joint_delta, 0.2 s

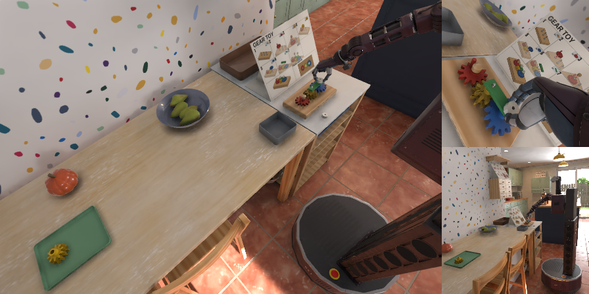R joints 101 47 -134 89 85 -19 21, 567 -219 98, 0 0 -100, 89 46 0, 21, tips 13 23 104, 20 55 105, 5 56 105, -8 34 49, -18 34 44. Torso joints 630. Base. Camera 54 605 809, 54 -25 -81, -55 -83 -11

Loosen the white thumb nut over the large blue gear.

R418528630439738433099485t500508498i499495499m500497499r500500500l500500500 B500500500
